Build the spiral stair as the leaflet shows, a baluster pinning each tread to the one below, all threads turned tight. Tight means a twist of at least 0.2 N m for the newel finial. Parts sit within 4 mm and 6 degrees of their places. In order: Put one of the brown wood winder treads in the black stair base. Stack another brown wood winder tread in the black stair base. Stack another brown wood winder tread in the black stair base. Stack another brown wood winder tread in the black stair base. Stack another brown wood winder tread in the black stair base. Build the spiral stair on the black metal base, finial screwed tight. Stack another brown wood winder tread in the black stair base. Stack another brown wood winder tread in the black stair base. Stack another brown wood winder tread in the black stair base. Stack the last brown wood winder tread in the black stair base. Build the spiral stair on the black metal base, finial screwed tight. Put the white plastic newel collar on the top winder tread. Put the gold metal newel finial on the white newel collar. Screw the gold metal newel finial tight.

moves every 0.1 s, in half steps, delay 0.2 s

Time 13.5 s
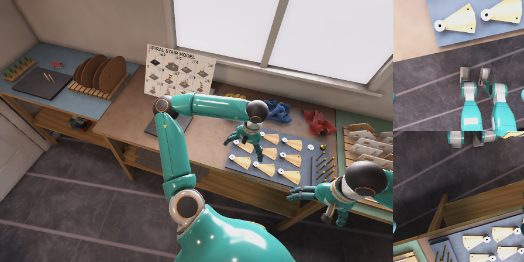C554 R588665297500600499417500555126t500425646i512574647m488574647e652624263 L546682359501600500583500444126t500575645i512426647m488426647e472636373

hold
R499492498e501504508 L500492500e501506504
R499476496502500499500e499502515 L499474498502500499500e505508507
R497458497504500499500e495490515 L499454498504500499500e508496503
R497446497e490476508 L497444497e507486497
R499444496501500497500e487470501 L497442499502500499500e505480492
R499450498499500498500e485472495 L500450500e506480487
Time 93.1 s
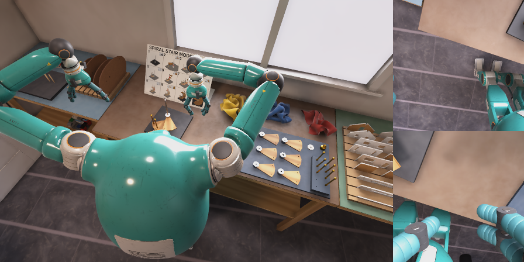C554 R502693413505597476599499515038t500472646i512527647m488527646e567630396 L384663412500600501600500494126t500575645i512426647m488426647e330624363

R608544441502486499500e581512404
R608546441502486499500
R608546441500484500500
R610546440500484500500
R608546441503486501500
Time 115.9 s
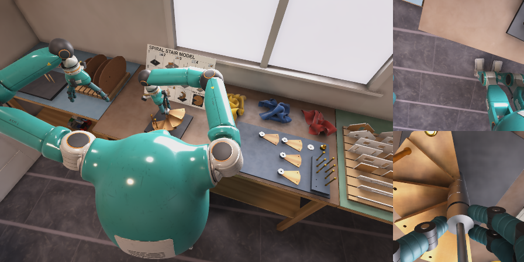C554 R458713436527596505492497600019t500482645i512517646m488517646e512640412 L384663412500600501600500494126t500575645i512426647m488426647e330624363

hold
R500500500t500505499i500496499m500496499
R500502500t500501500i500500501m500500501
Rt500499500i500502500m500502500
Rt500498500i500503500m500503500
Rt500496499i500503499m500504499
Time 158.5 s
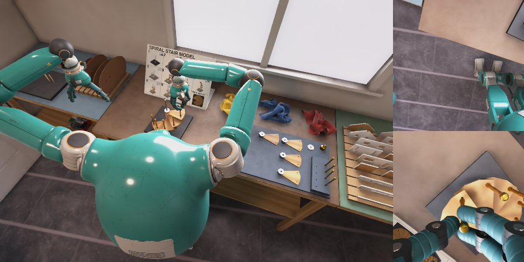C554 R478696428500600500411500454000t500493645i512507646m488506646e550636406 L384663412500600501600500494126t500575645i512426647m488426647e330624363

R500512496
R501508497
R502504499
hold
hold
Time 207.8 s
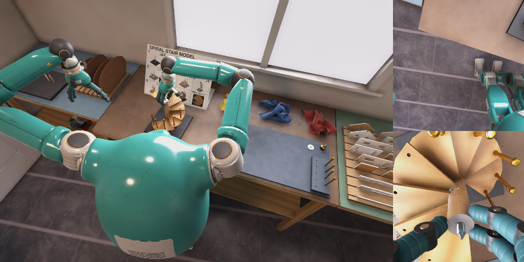C554 R459694437481598510439497421021t500481645i512519647m488518647e542638409 L384663412500600501600500494126t500575645i512426647m488426647e330624363

Rt500496500i500504500m500504500
Rt500493500i500507500m500507500
hold
hold
R500488500t500501500i500499500m500499500
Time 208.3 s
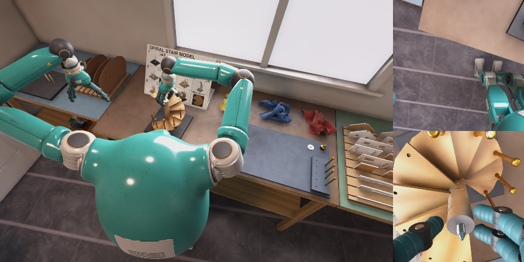C554 R459694437481598510439497421033t500475645i512525647m488524647e542638409 L384663412500600501600500494126t500575645i512426647m488426647e330624363

R502474499t500505499i500495499m500495499
R504460499t500502500i500497500m500498500
R505452496500502500500t500505499i500495499m500495499
R513448490t500499500i500501500m500501500
R528452483500504500500i500501500m500501500
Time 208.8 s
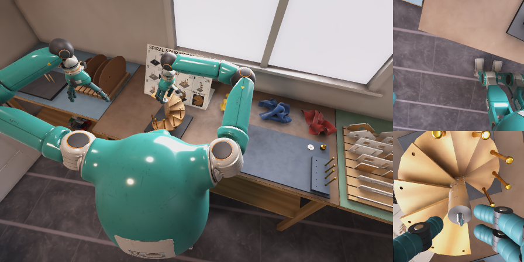C554 R459688436481598511439497421031t500476645i512524646m488523647e542636409 L384663412500600501600500494126t500575645i512426647m488426647e330624363

R559470470499512498500t500498501
R590492456497518497500e582484464
R610510446497520497500e601492450
R615516442497520497500e605498438
R619518441497522497500e605500427
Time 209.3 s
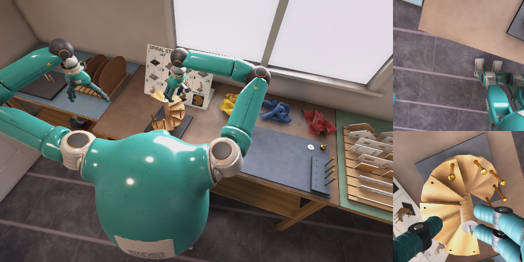C554 R475680429484598512431497428032t500475646i512524646m488524646e554630404 L384663412500600501600500494126t500575645i512426647m488426647e330624363

R619518441497522497500e600498414
R619522441496522495500e593498404
R619518441496522495500e586492389
R619520441494522496500
R619518441495522498500
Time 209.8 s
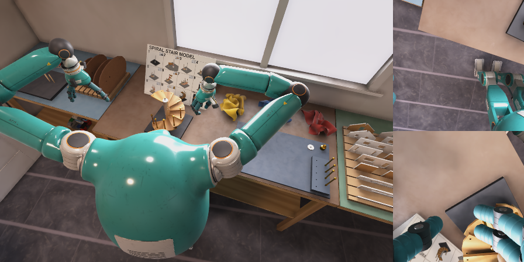C554 R507685413489599513417498444032t500475646i512524646m488524646e582629382 L384663412500600501600500494126t500575645i512426647m488426647e330623363

R619518441497522497500
R619518441497522497500
R621518440497522497500
R619518441495520498500
R621518440494522496500e479470364
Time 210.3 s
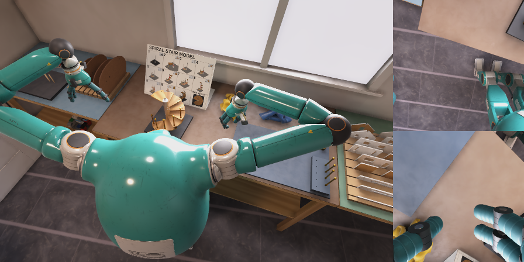C554 R539690396493599511408498462032t500475646i512524646m488524646e598625343 L384663412500600501600500494126t500575645i512426647m488426647e330624363

R621518442496522495500e470476379
R619518443497522497500
R621518440495522498500
R620518438495522498500
R621518440497522497500
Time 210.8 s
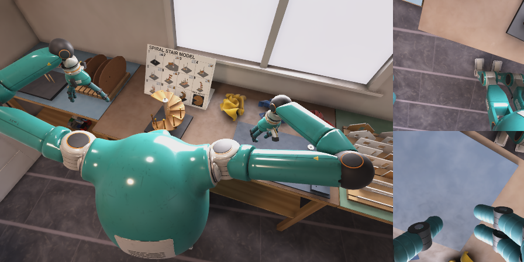C554 R572695381497600509402498482032t500475646i512524646m488524646e592617308 L384663412500600501600500494126t500575645i512426647m488426647e330624363

R619518441497522497500e479496463
R619518441496522500500e488502475
R619518441496522500500e496504489
R619518441495522498500
R619516441495522498500
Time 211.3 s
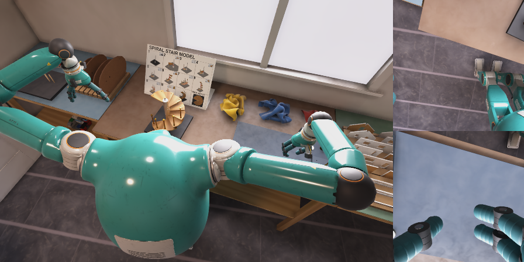C554 R604700364498600506400498502032t500475646i512524646m488524646e584614295 L384663412500600501600500494126t500575645i512426647m488426647e330624363

R617518442496522500500
R619518441497522499500
R614520445497520497500
R594522455497518497500
R571522468497514499500
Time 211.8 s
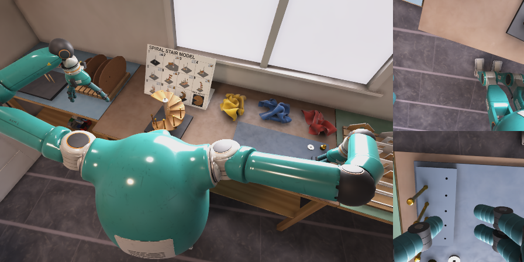C554 R637705348499600502403499523032t500475646i512524646m488524646e587617298 L384663412500600501600500494126t500575645i512426647m488426647e330624363

R538514483
R513504495
hold
hold
R504524505497502499500t500505500i500496500m500496500
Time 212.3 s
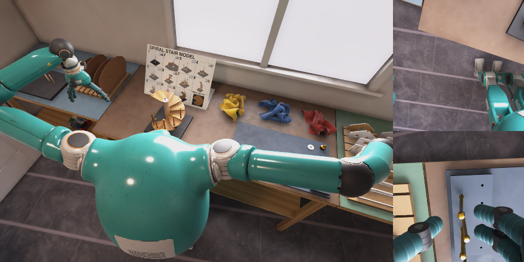C554 R650709342500600501405500530032t500475646i512524646m488524646e592621304 L384663412500600501600500494126t500575645i512426647m488426647e330624363

R510546509
R508552510t500505500i500496500m500495500
R504546505t500503499i500499500m500499500
R500526500t500508498i500495499m500495499
R500508500t500503499i500499500m500499500
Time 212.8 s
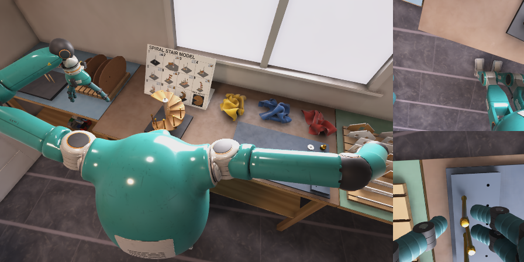C554 R651718343500600499405500531023t500480646i512520646m488520646e594623309 L384663412500600501600500494126t500575645i512426647m488426647e330624363

Rt500506498i500495499m500495499
Rt500496501i500500501m500501500
Rt500507501i500495501m500495501
Rt500507501i500494501m500494501
Ri500493500
Ri500492498m500492498
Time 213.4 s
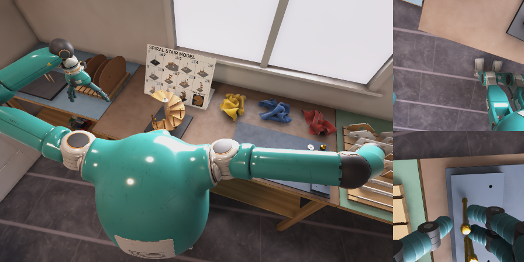C554 R651720343500600499405501531011t500487645i512515647m488515647e595624311 L384663412500600501600500494126t500575645i512426647m488426647e330624363

hold
Rm500496499
hold
hold
hold
hold
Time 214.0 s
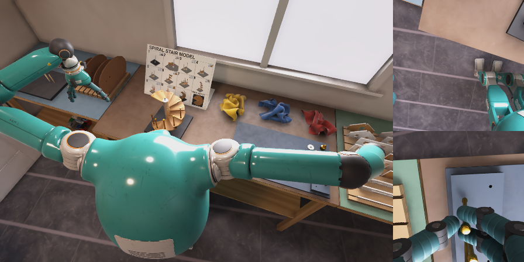C554 R651720343500600499405501531000t500492645i512506645m488506645e595624311 L384663412500600501600500494126t500575645i512426647m488426647e330624363

R499492498
R499484498
R499476498
R500470500
R500458500
R499446498
R499426498
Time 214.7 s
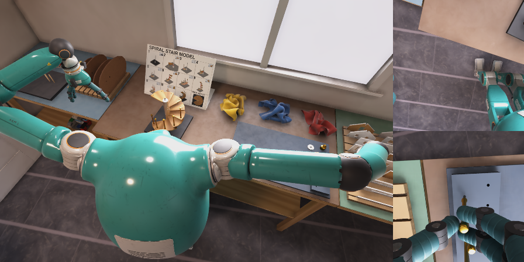C554 R651715343501600499405501531000t500492645i512506645m488506645e594622308 L384663412500600501600500494126t500575645i512426647m488426647e330624363

R498406501
R494402500
R487410505501498502500
R467440519501490502500e485492478
R442470533500484500500
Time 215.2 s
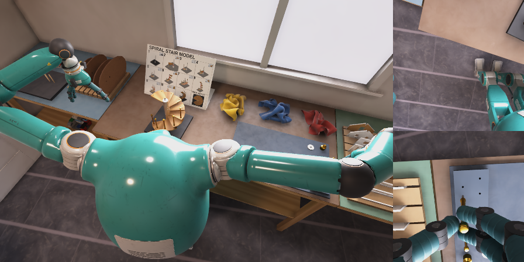C554 R650694343501600499405501531000t500492645i512506645m488506646e590618302 L384663412500600501600500494126t500575645i512426647m488426647e330624363

R414488549500478500500
R395494560500472500500
R388496565500470500500
R386498566501470502500
R386498566499470503500
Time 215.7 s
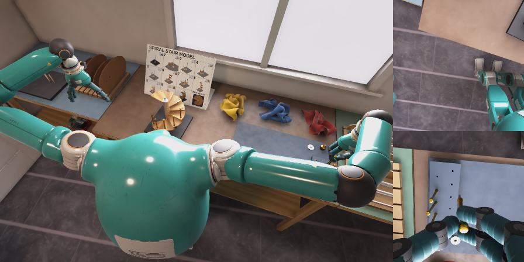C554 R635685352501600500402501518000t500492645i512506645m488506645e585614296 L384663412500600501600500494126t500575645i512426647m488426647e330624363

R386496566501470502500
R386496566501470502500
R384496567501470502500e525512536
R386498566501470502500e532516550
R388498565501470502500e534516564
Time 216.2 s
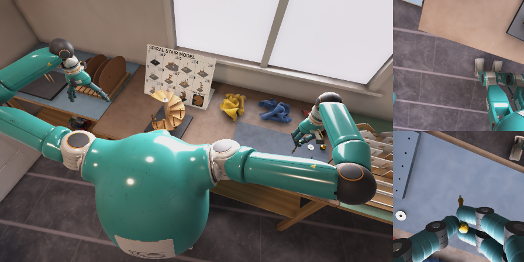C554 R601684371501600500401501487000t500492645i512506645m488506645e586613299 L384663412500600501600500494126t500575645i512426647m488426647e330624363

R385498564499468503500e536520582
R384498567499468503500
R386494566501470502500
R385496564501470502500
R385496564501470502500
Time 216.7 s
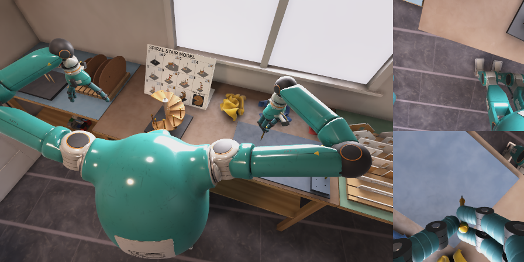C554 R570683389501600500409501458000t500492645i512506645m488506645e595618318 L384663412500600501600500494126t500575645i512426647m488426647e330624363

R384496567500470500500
R386496566500470500500
R384496567501470502500e454526647
R384496567501470502500e439516635
R384496565501470502500
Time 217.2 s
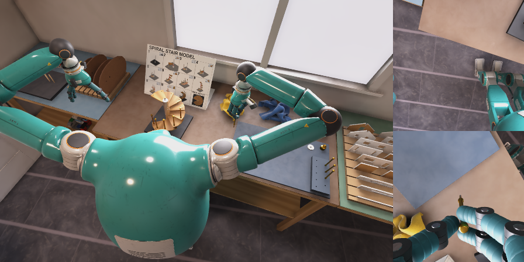C554 R539682406501600500424500435000t500492645i512506645m488506645e595628357 L384663412500600501600500494126t500575645i512426647m488426647e330624363

R384496565500470500500
R385498564500470500500
R387498563503470501500
R388496561503470501500e399502576
R399496554501472502500e405498560
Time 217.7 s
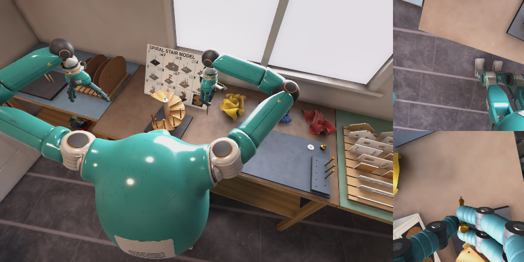C554 R508681424501600499446500416000t500492645i512506645m488506645e574633391 L384663412500600501600500494126t500575645i512426647m488426647e330623363

R417500547501478502500e418500543
R442504533503484501500
R461508522503490501500
R477516513500494500500
R488514509500496500500
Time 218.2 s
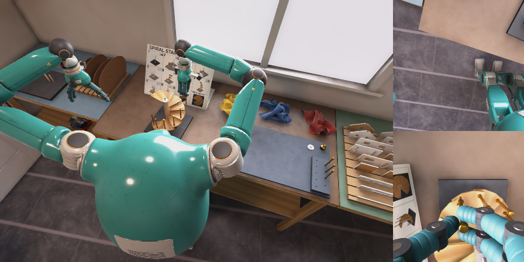C554 R483680437500600500466500406000t500492645i512506645m488506645e550633406 L384663412500600501600500494126t500575645i512426647m488426647e330623363

R493512505
R496508501
R498506501
hold
hold
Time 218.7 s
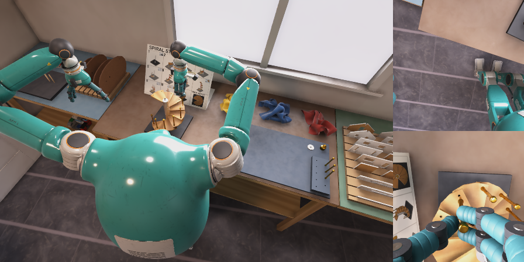C554 R480684439500600500469500405000t500492645i512506645m488506645e547635407 L384663412500600501600500494126t500575645i512426647m488426647e330623363

hold
hold
R501502502
R501506502
R501510504
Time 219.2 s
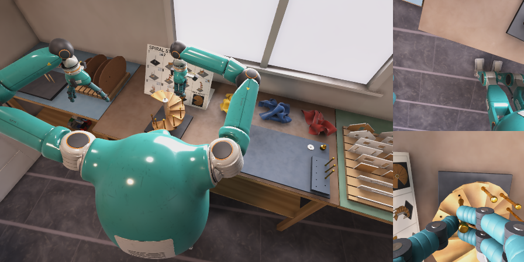C554 R480684439500600500469500405000t500492645i512506645m488506645e547635407 L384663412500600501600500494126t500575645i512426647m488426647e330623363

R500510504
R499508503
R499506503
hold
hold
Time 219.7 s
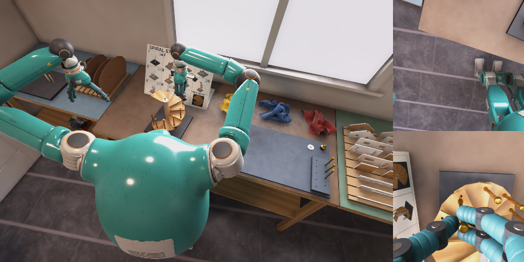C554 R480686440500600500469500405000t500492645i512506645m488506645e547637408 L384663412500600501600500494126t500575645i512426647m488426647e330623363

hold
R500502500
R499504498
R497506499
R498506501
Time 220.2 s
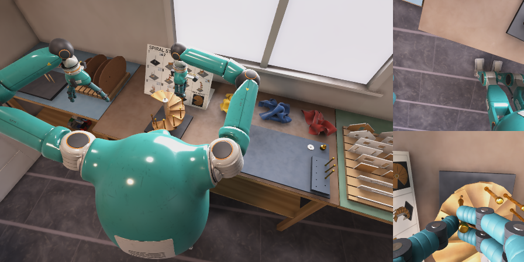C554 R480687441500600500469500405000t500492645i512506645m488506645e546637408 L384663412500600501600500494126t500575645i512426647m488426647e330623363

R498512501
R498514501
R498510501
hold
hold
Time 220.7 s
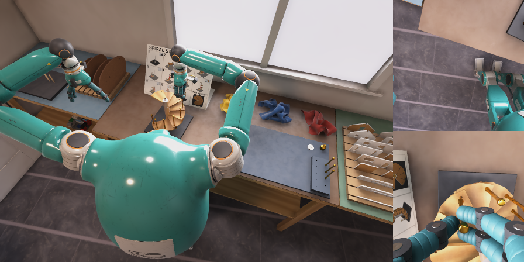C554 R479689441500600500469500405000t500492645i512506645m488506645e546638408 L384663412500600501600500494126t500575645i512426647m488426647e330623363

hold
R500494500
R500490500
R503488501
R503490501
R502492499
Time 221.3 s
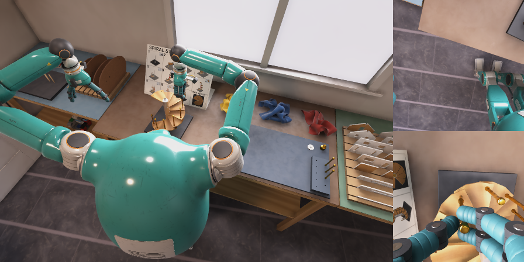C554 R479689441500600500469500405000t500492645i512506645m488506645e546638408 L384663412500600501600500494126t500575645i512426647m488426647e330623363

R502494499
hold
hold
hold
hold
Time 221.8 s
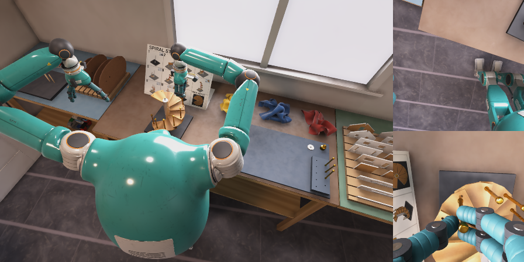C554 R480687441500600500469500405000t500492645i512506645m488506645e546637408 L384663412500600501600500494126t500575645i512426647m488426647e330623363

hold
hold
hold
R499500498
hold
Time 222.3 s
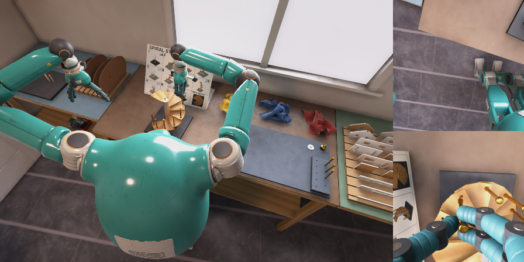C554 R480687441500600500469500405000t500492645i512506645m488506645e546637408 L384663412500600501600500494126t500575645i512426647m488426647e330623363

R499500498
R499500498
hold
R499500498
hold
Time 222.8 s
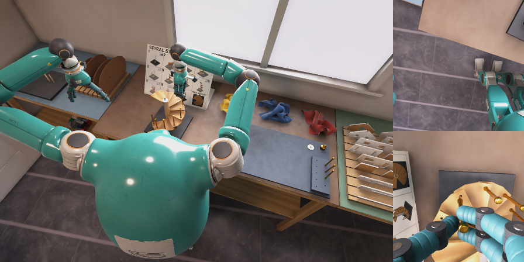C554 R479687440500600500469500405000t500492645i512506645m488506645e546637408 L384663412500600501600500494126t500575645i512426647m488426647e330623363

hold
hold
R500502500
R498504501
R498506501
